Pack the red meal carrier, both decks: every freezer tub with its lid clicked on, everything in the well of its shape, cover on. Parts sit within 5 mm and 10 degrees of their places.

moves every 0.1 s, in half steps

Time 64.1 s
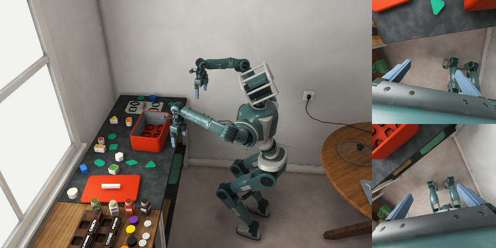C536 R520758694501600500548500588110e589719719 L485776591500600500548500588110e549734555

hold
R500496500 L500496500
R500484500e500484500 L500484500e500484500
R500468500e500466500 L500468500e500466500
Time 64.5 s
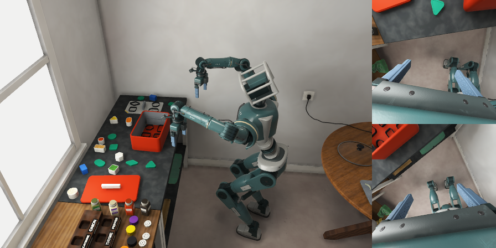C536 R520756694501600500548500588110e589718719 L485773591500600500548500588110e549733555

R500456500e500458500 L500456500e500456500
R500448500e499458497 L500448500e501454503
R500450500e499460497 L500450500e499456502
R500458500e500460500 L500458500e500460500
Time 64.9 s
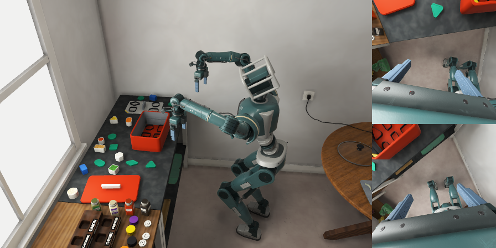C536 R520745694501600500548500588110e589708718 L485762591500600500548500588110e549723556

R500460500e500460500 L500460500e500460500
R500460500e500460500 L500460500e500460500
R500462500e500460500 L500462500e500460500
R500462500e500460500 L500464500e500460500
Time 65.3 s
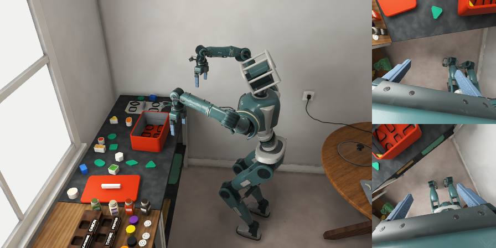C536 R520736694501600500548500588110e589700718 L485754591500600500548500588110e549714556

R500470500e501460503 L500470500e499464497
R500484500e502468505 L500482500e500474496
hold
hold
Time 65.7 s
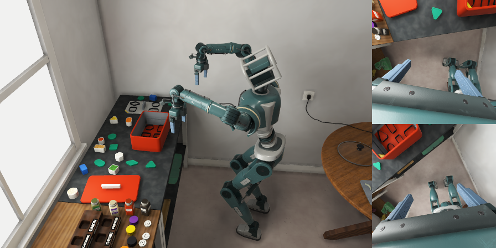C536 R520733694501600500548500588110e589693719 L485750591500600500548500588110e549708555

hold
R500498500
hold
B503501506
B512503520
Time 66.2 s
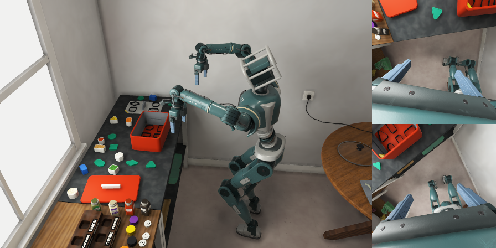C536 R520733693501600500547500588110e588693719 L485750591500600500548500588110e549708555

B523507538
B532510551
B535511557
B533511555
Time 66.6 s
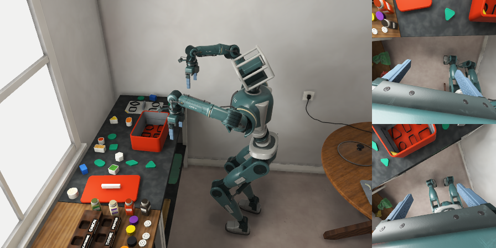C536 R502733682501600500534500594110e567693716 L482751575500600500535500594110e551709549

B527509545
B517505529
B507502513
B508500513
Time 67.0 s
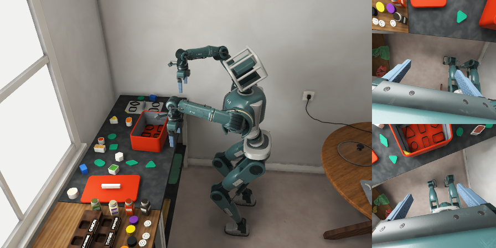C536 R491733672501600500525499597110e552694713 L481751564501600500525500597110e553709544

B518500529
B529501547
B536503556
B537503557
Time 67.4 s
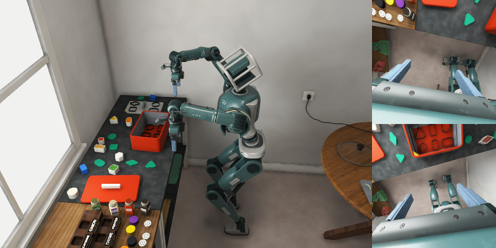C536 R479733661501600500513500599110e534693709 L483750553500600500513500599110e556709542

B532502550
B523501536
B511500518
B506499511
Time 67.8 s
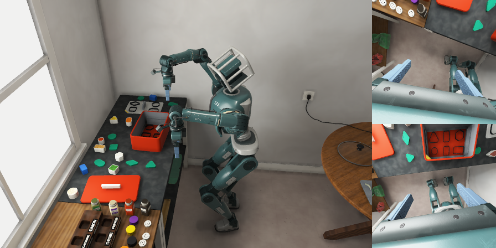C536 R468733650501600500502500600110e518693704 L484751542501600500502500600110e559709540

B513497522
B524495540
B533494553
B536493558
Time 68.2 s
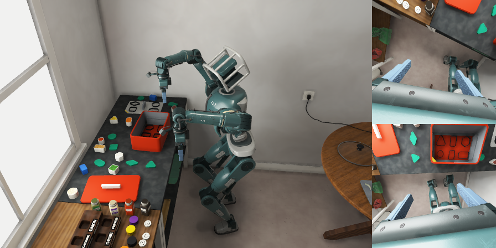C536 R461733641501600500491500600110e505693700 L489750536500600500492500600110e562709541

B534493554
B526495542
B515497525
hold
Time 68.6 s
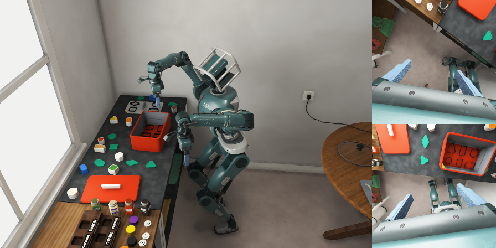C536 R452733628501600501478500598110e488693693 L493751528500600500479500598110e566709543

hold
hold
hold
hold
